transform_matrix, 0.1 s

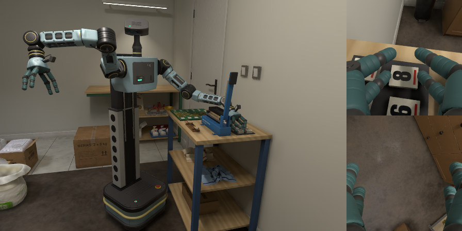R 165 -655 320, 40 -13 -91, 38 -88 30, 112, tips 19 -66 131, 19 66 131, -19 66 131, -19 -66 131. L 721 263 38, 70 -38 -60, -48 -88 0, 22, tips 19 21 129, 19 -18 129, -19 -26 131, -19 26 131. Base. Camera 1184 -1019 468, -60 76 -27, 78 63 2
right matrix: 0.836 0.376 0.399 0.165 0.459 -0.878 -0.135 -0.655 0.300 0.296 -0.907 0.320; gripper: 0.112; thumb: 0.019 -0.066 0.131; index: 0.019 0.066 0.131; middle: -0.019 0.066 0.131; ring: -0.019 -0.066 0.131
left matrix: 0.530 -0.476 0.702 0.721 -0.286 -0.880 -0.380 0.263 0.799 0.001 -0.602 0.038; gripper: 0.022; thumb: 0.019 0.021 0.129; index: 0.019 -0.018 0.129; middle: -0.019 -0.026 0.131; ring: -0.019 0.026 0.131
base: 0.000 0.000 0.000

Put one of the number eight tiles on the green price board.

right matrix: 0.836 0.375 0.400 0.165 0.459 -0.878 -0.136 -0.655 0.300 0.297 -0.906 0.320
left matrix: 0.530 -0.476 0.702 0.717 -0.286 -0.880 -0.380 0.268 0.799 0.001 -0.602 0.059; gripper: 0.033; thumb: 0.019 0.026 0.131; index: 0.019 -0.026 0.131; ring: -0.019 0.025 0.131
